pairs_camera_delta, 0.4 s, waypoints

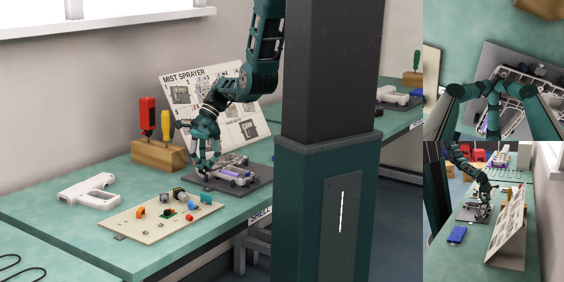R -23 74 1806, -3 96 27, 76 -15 63, 3, tips 0 -12 152, 8 5 151, -7 4 152. Base. Camera 674, 0 -95 -30

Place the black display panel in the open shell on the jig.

position x=+0 y=+0 z=+0 grip=+3 thumb thumb_x=+0 thumb_y=-2 thumb_z=+1 index index_x=+1 index_y=+1 index_z=+1 middle middle_x=-1 middle_y=+1 middle_z=+0 | base forward=+0 left=+0 turn_left=+0.0
